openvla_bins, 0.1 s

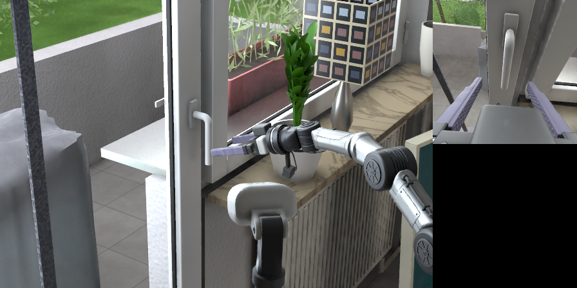R 26 5 1755, -78 9 62, 57 -33 75, 80. Camera 1825, 1 -91 -41

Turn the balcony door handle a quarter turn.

124 129 132 128 128 128 223
